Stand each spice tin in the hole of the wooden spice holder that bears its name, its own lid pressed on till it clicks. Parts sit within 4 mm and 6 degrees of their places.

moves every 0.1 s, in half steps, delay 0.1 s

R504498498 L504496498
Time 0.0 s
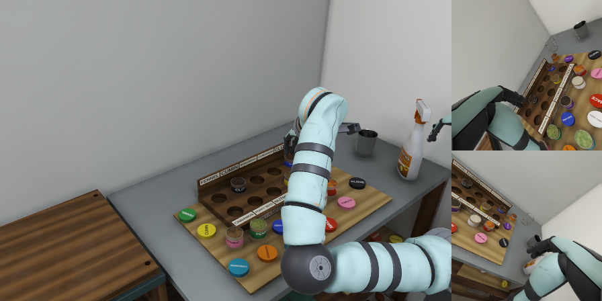C531 R635623459500600500472500596081t513490603i518589604m503590605e709578470 L539619439500600500528500404080t513510603i518411604m503410605e530622362

R504490498e503488492 L502490497
R503474495502500501500e510462476 L503474495502500501500e503476492
R504458493e514442466 L505456492e505456489
R504448493e514436466 L505446492e506444490
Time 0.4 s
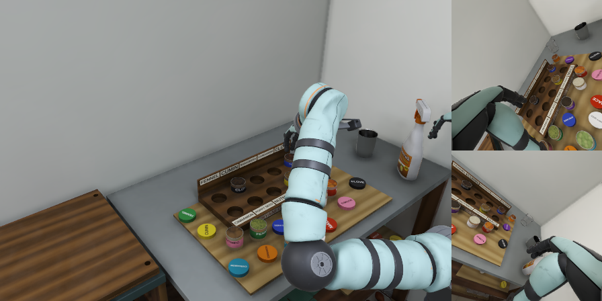C531 R635620459500600500472500596081t513490603i518589604m503590605e710574468 L538615439500600500528500404080t513510603i518411604m503410605e531620361

R505446496e512440470 L505446496e505440492
R504456500e508448476 L503456499e506446490
R502462504e505454482 L502462504e505450489
R500468504e502456485 L501466506e504452490
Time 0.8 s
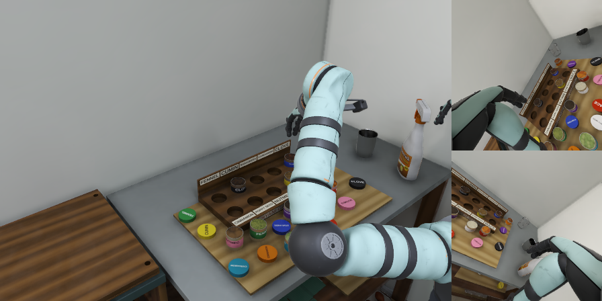C531 R636609458500600501472499596081t513490603i518589604m503590605e713560461 L539605438500600501528501404080t513510603i518411604m503410605e532607359

R500478504e499462490 L501476503500500500500e502462489
R502492501500500500500e498480496 L502492501e500484496
Re500498500 L503500499500500500500
hold
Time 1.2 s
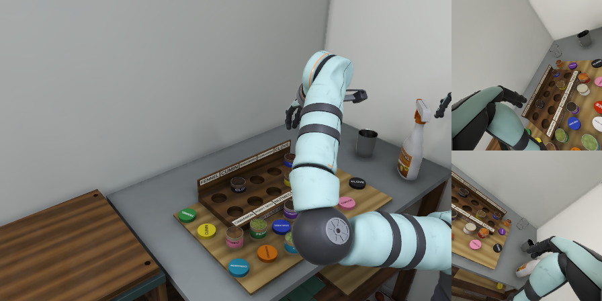C531 R635606459500600500472500596081t513490603i518589604m503590605e713553458 L539602439500600500528500404080t513510603i518411604m503410605e532599357

hold
hold
B500501501
B502507504
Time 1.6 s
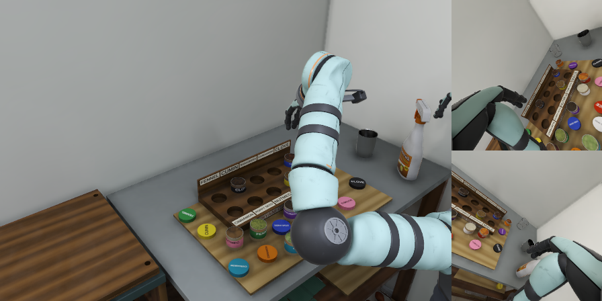C531 R635606459500600500472500596081t513490603i518589604m503590605e714553458 L538601439500600500528500404080t513510603i518411604m503410605e532600358

B505517509
B507528515
B509537521
B511545525
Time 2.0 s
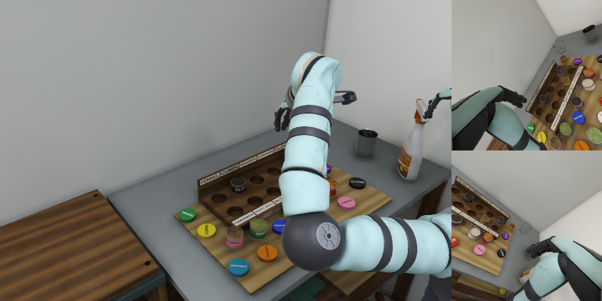C531 R625606458499600500469500595081t513490603i518589604m503590605e704553459 L529601435499600500531500405080t513510603i518411604m503410605e526600354

B512551529
R501496496500500500500 B513557532
B514561534
B515564536
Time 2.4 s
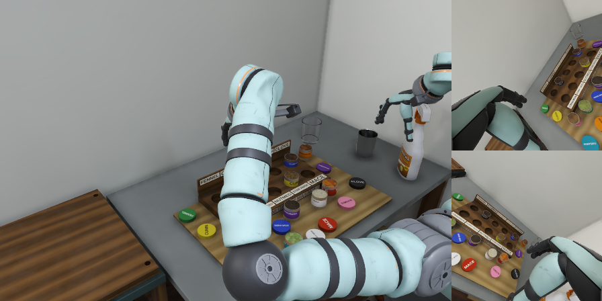C531 R588606451500600500459500591081t513490603i518589604m503590605e665553461 L495601417500600500541500409080t513510603i518411604m503410605e500600336

B515565537
B515564536
B514561534
B513558532
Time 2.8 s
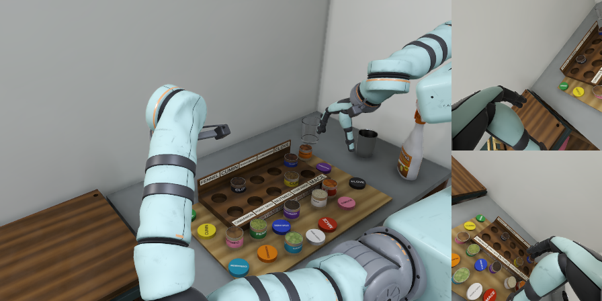C531 R554606441500600500450500587081t513490603i518589604m503590605e636553459 L465602399500600500550500413080t513510603i518411604m503410605e482600320

B512553529
B511545526
B509537522
B507529516
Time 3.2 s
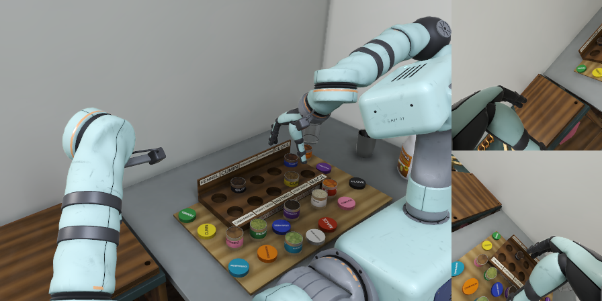C531 R527606429500600500443500582081t513490603i518589604m503590605e605553455 L441602379500600500557500418080t513510603i518411604m503410605e464599302

B505519510
B503509505
hold
hold
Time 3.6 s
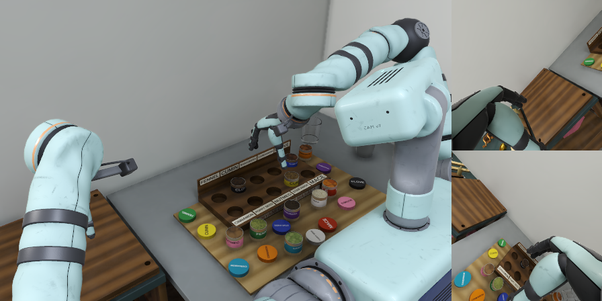C531 R519606425500600500441500580081t513490603i518589604m503590605e593553452 L435601373500600500559500419080t513510603i518411604m503410605e457599295

hold
hold
hold
hold
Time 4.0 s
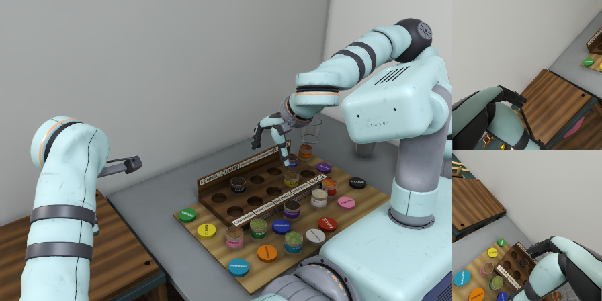C531 R519606426500600500441500580081t513490603i518589604m503590605e593553452 L435601373500600500559500419080t513510603i518411604m503410605e457600295

hold
hold
hold
hold
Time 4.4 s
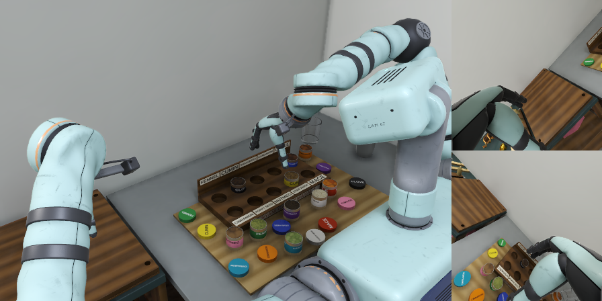C531 R519606426500600500441500580081t513490603i518589604m503590605e593553452 L435601373500600500559500419080t513510603i518411604m503410605e457600295

R502498496498500501500
R501504492493500500500
R503510485482500499500e499510511
R505514476470500500500e502516519
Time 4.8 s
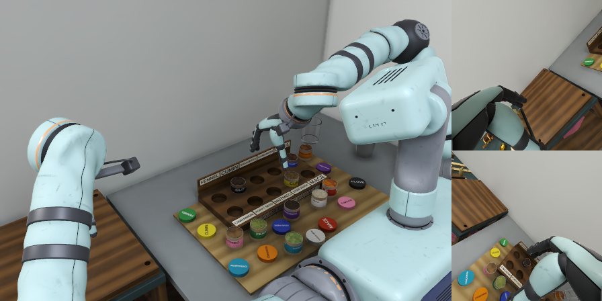C531 R519607423500600493441506580081t513490603i518589604m503590605e593554453 L435601373500600500559500419080t513510603i518411604m503410605e457600295

R507518467458502502500e501524527
R509518456447506500500e502532536
R509512443434508500500e500540540
R509502436423512498500e505548546
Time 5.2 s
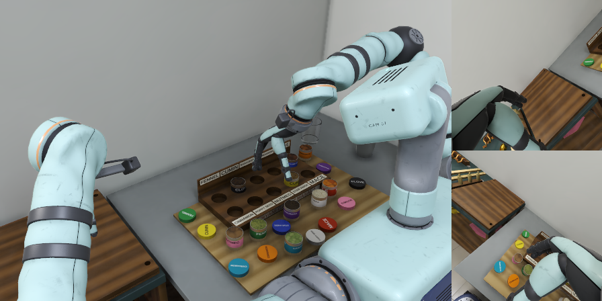C531 R520611414499592462443531576081t513490603i518589604m503590605e593558458 L435601373500600500559500419080t513510603i518411604m503410605e457600295

R509484433411520495500e509556548
R507464434400526494500e517564552
R503438448390532491500e520572553
R497414467382540484500e526576551
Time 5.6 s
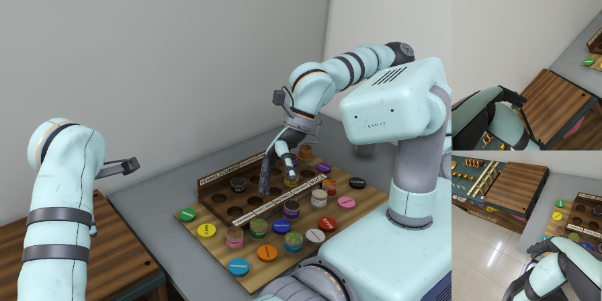C531 R520604398490547412455577546081t513490603i518589604m503590605e595569468 L435601373500600500559500419080t513510603i518411604m503410605e457600295

R490398497375546478500e531582547
R482390536368548470500e536588543
R475392579364552463500e542590536
R470408622360554456500e550594532
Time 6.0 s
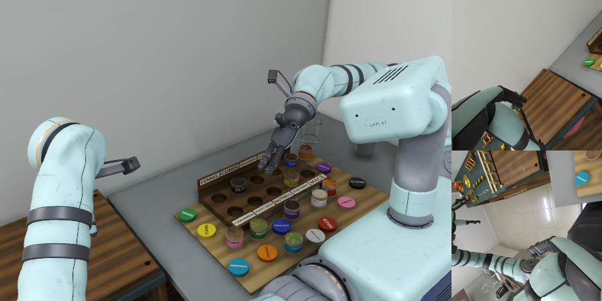C531 R515579401457463418477593471081t513490603i518589604m503590605e602586478 L435601373500600500559500419080t513510603i518411604m503410605e457600295

R470436659357554451500e554592524
R477476687357552448500e561590517
R487518704359552447500
R503560707363554446500
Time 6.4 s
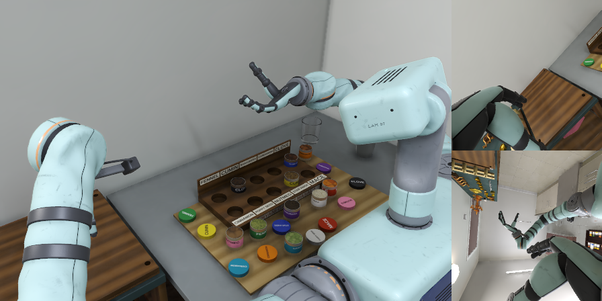C531 R507570447415449515472519406081t513490603i518589604m503590605e618608483 L435601374500600500559500419080t513510603i518411604m503410605e457600295

R521600695367556445500e564562494
R543628671373556446500e560556489
R561648639381552447500e557548486
R579654603390550448500e555538483
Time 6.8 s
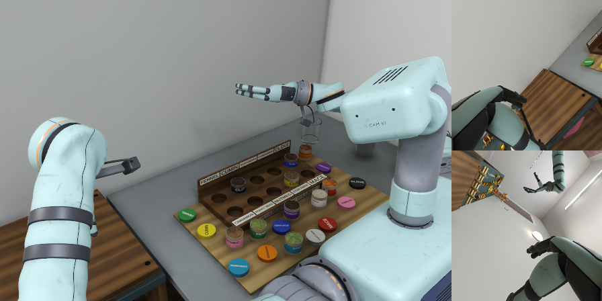C531 R516600486427527563432458440081t513490603i518589604m503590605e632619481 L435601373500600500559500419080t513510603i518411604m503410605e457600295

R590650567401546450500e554530481
R596638537411542453500e548522481
R598622513422538454500e544518482
R594600494433532458500e539512482
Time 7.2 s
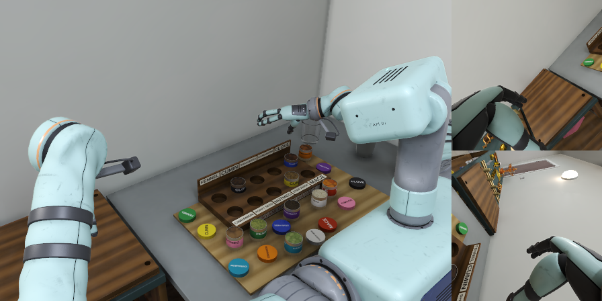C531 R537633496466585541407465495081t513490603i518589604m503590605e643625477 L435601373500600500559500419080t513510603i518411604m503410605e457600295

R586580484442526464500e531506484
R575562480452522467500e523504487
R563544480461516472500e517502489
R548530481471512479500e514502492
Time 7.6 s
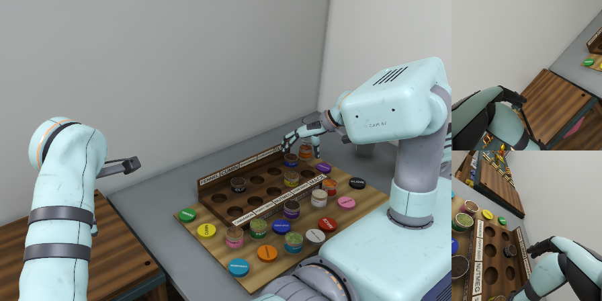C531 R552647491490599512402488518081t513490603i518589604m503590605e649626474 L435601374500600500559500419080t513510603i518411604m503410605e457600295

R533520484481508485500e509502496
R520510490490504490500e506500498
hold
hold
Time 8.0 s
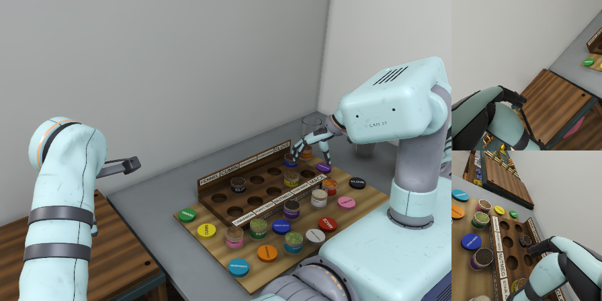C531 R559651488500600500403500524081t513490603i518589604m503590605e652626472 L435601374500600500559500419080t513510603i518411604m503410605e457600295

R502498499
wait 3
R503494498
hold
hold
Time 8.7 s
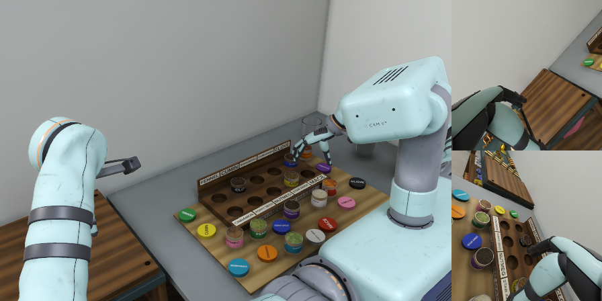C531 R559651488500600500403500524081t513490603i518589604m503590605e652626472 L435601374500600500559500419080t513510603i518411604m503410605e457600295

hold
E492504
E470515
E437530
E405546
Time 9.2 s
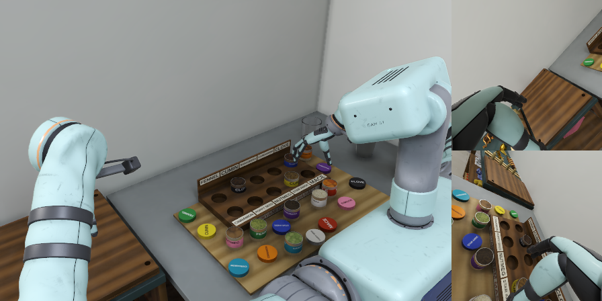C531 R559651488500600500403500524081t513490603i518589604m503590605e652626472 L435601374500600500559500419080t513510603i518411604m503410605e457600295

E381557
E373562
E380558
E403547
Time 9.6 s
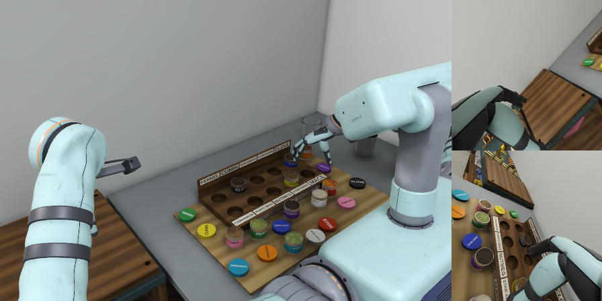C531 R559651488500600500403500524081t513490603i518589604m503590605e652626472 L435601374500600500559500419080t513510603i518411604m503410605e457600295

E438530
hold
hold
hold
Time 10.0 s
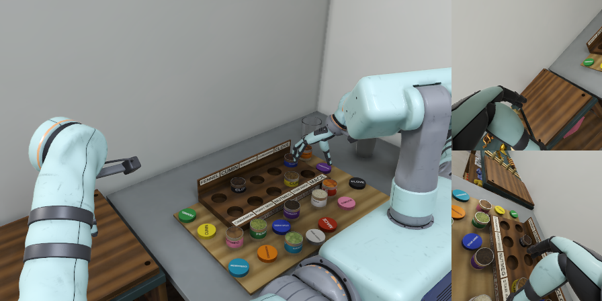C531 R559651488500600500403500524081t513490603i518589604m503590605e652626472 L435601374500600500559500419080t513510603i518411604m503410605e457600295

hold
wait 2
R509490485500496500500
R516486469498492500500
R526504448498486502500
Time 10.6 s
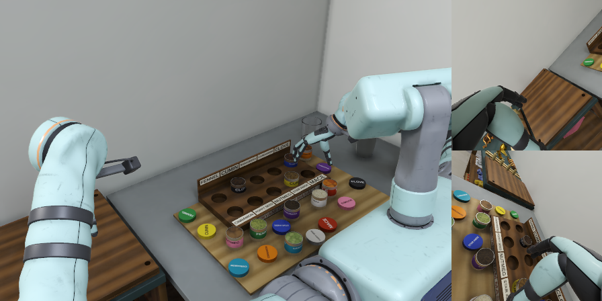C531 R560650487500600500403500522081t513490603i518589604m503590605e653625472 L435601374500600500559500419080t513510603i518411604m503410605e457600295

R533530430500480502500
R535554432500478500500e538526469
R530570440500478498500e530546470
R523582453500478500500
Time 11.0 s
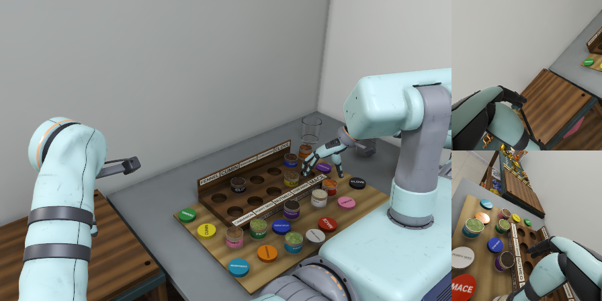C531 R566657474499600500400499509081t513490603i518589604m503590605e661626466 L435601373500600500559500419080t513510603i518411604m503410605e457600295

R519588463498478500500
R514588473498478500500
R509580483500480500500
R505562490500486498500
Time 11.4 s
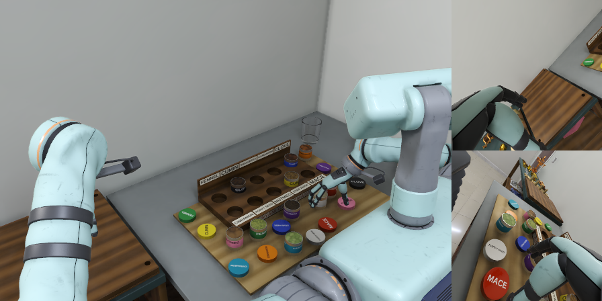C531 R570676466499600499400499492081t513490603i518589604m503590605e665639459 L435601374500600500559500419080t513510603i518411604m503410605e457600295

R502542494500490498500
R502520498
hold
hold
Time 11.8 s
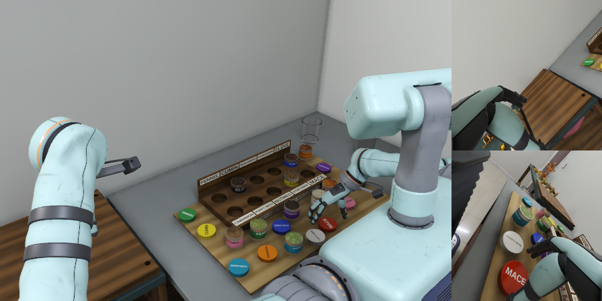C531 R570686465500600499401500484081t513490603i518589604m503590605e664645457 L435601374500600500559500419080t513510603i518411604m503410605e457600295

R502514500t500502501i500498501m500497500
R502528500502500500500t500508501i500492501m500492500e499528486
R502522500t500511501i500489501m500488500
R502512500t500512500i500488500m500488500
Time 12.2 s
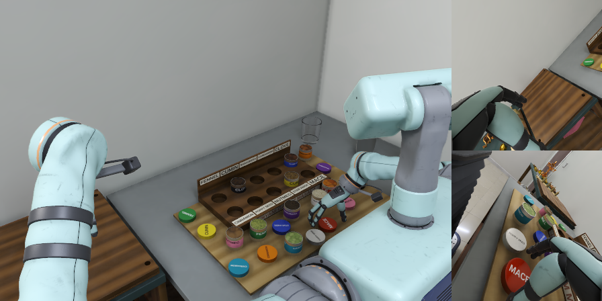C531 R570691465500600500401500484077t513494604i518583606m503585605e664649455 L435601374500600500559500419080t513510603i518411604m503410605e457600295

Rt500512500i500489500m500488500
Rt500503500i500499500m500499500
Rt500514500i500491500m500492500
Rt501526496i500483498m500488498
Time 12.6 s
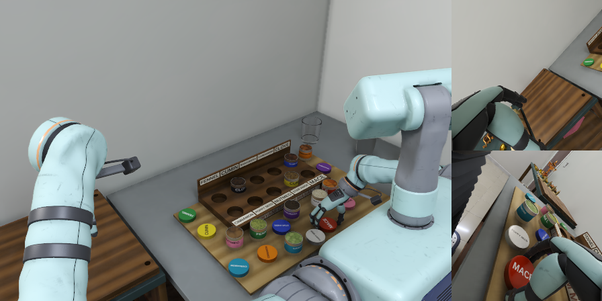C531 R570692465500600500401500484056t513506604i518573606m503575605e664650455 L435601373500600500559500419080t513510603i518411604m503410605e457600295

Rt502535492i499476496m500485498
R502496500m500490498
R502480502t503533490i499475495m501487498
R504462506
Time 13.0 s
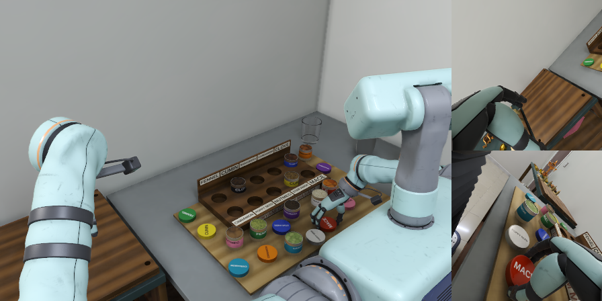C531 R570692465500600500401500484047t513512605i518570605m503571605e664649455 L435601374500600500559500419080t513510603i518411604m503410605e457600295

R508444525
R513434547
R518442565
R523454580e497474514
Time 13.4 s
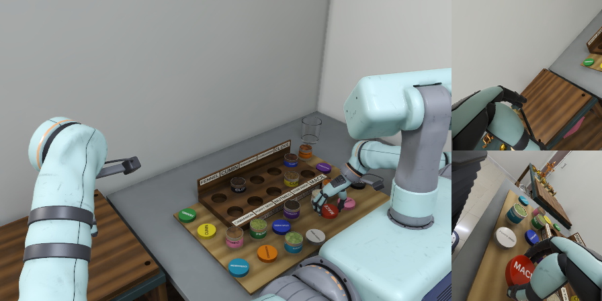C531 R572681471500600500401500484046t513512604i518570605m504571605e665640459 L435601373500600500559500419080t513510603i518411604m503410605e457600295

R524468586
R524480588
R524492586
R521502578
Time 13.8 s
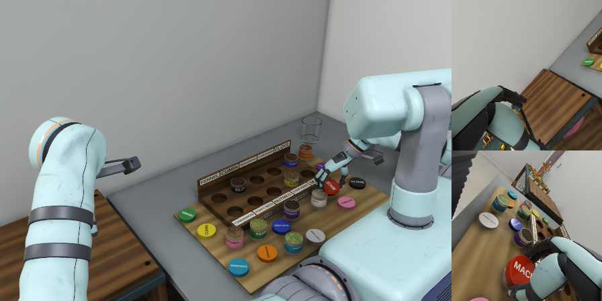C531 R577674490500600500401500484046t513512604i518570605m504571605e663636462 L435601374500600500559500419080t513510603i518411604m503410605e457600295

R514512555
R510516533502500500500
R505510512
hold
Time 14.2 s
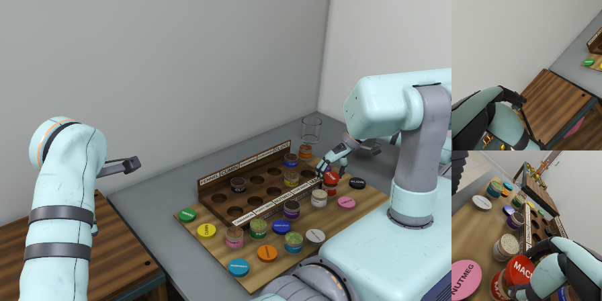C531 R580676503499600500401499484046t513512604i518570605m504571605e659638464 L435601374500600500559500419080t513510603i518411604m503410605e457600295

R502498498
hold
R502500498
R502508498
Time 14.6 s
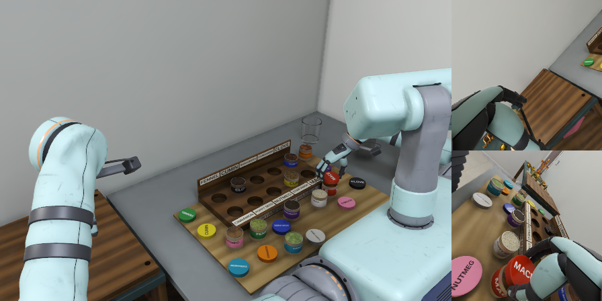C531 R580677503500600500401500484046t513512604i518570605m504571605e659639464 L435601374500600500559500419080t513510603i518411604m503410605e457600295

R502518498
R502522498
R502520498
R502516498
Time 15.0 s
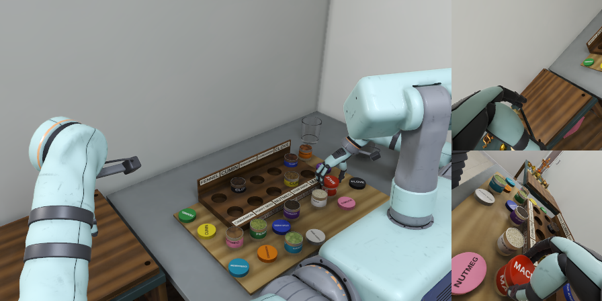C531 R580682503500600500401500484046t513512604i518570605m504571605e659641463 L435601374500600500559500419080t513510603i518411604m503410605e457600295

R500512498
R502512498
R502514500
R502514500498500498500
